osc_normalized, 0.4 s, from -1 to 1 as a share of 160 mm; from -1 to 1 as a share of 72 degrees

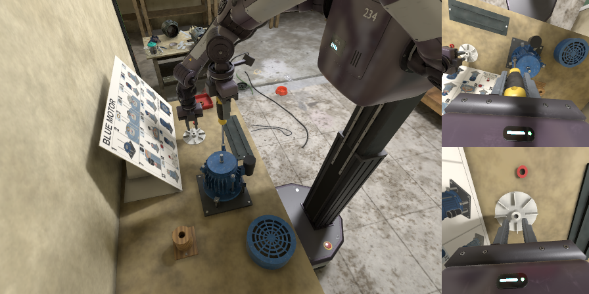R 534 -337 65, 1 0 -100, -100 1 -1, 26. L 445 -66 358, -3 0 -100, -16 99 1, 33. Base. Camera 577 473 821, -14 -65 -75, -97 25 -3

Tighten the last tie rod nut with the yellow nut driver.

[0.000, 0.000, 0.000, 0.000, 0.000, 0.000, 0.53, 0.002, 0.019, -0.003, -0.001, 0.002, -0.356, 1.00, 0.000, 0.000, 0.000]
